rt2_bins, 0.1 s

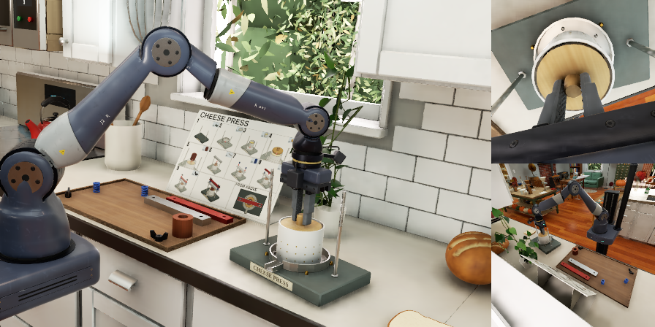R 483 -393 137, 0 -1 -100, -16 -99 1, 21. Base. Camera -509 -985 539, 77 59 -24, 62 -78 7

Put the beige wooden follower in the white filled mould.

0 128 128 126 128 128 128 255 128 128 128
